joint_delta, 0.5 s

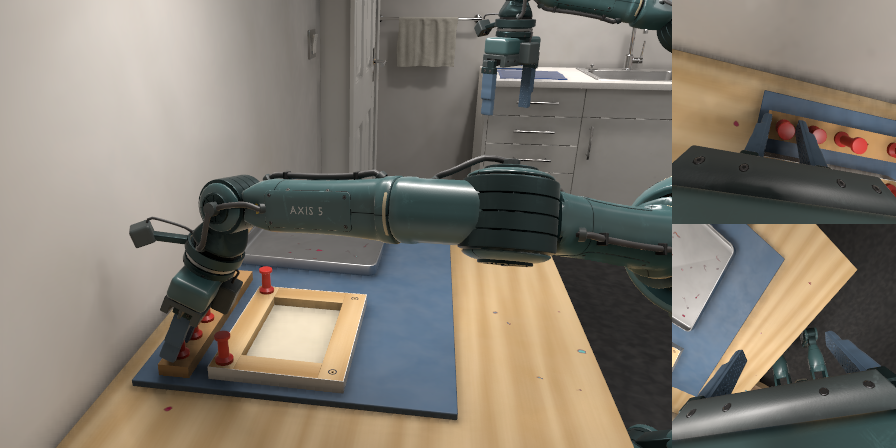R joints 141 -3 -126 52 -29 99 -137, 476 -2 264, 0 0 -100, 0 -100 0, 110. L joints -33 112 15 61 107 -59 21, 470 696 47, 32 27 -91, 64 -77 0, 34. Torso joints 252. Base. Camera -144 966 457, 70 -61 -36, -66 -75 0

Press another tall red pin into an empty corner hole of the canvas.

L497500501499501502500466 B500500500
